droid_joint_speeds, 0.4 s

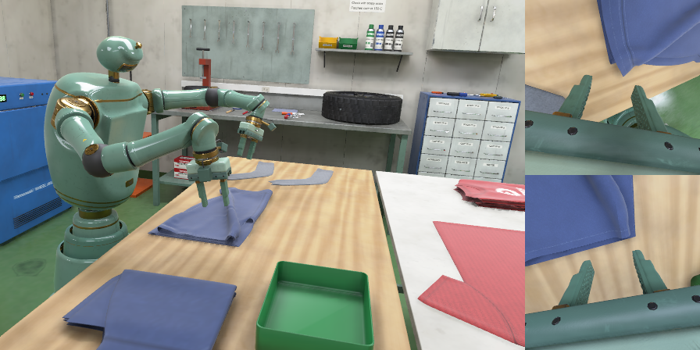R joints 79 44 -41 72 110 -127 -28, 630 -378 129, 18 10 -98, 98 -2 18, 53. L joints 110 31 -97 72 148 -99 43, 588 143 144, -15 -35 -93, -41 -83 38, 54. Torso joints 232. Base. Camera 951 -1411 525, -17 94 -28, 98 20 5

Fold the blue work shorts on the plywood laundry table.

[0.22, 0.00, -0.16, -0.12, 0.38, -0.33, 0.22, 0.50, 0.06, -0.15, -0.02, -0.16, 0.02, -0.26, -0.14, 0.51, 0.000, 0.000, 0.000, 0.000]
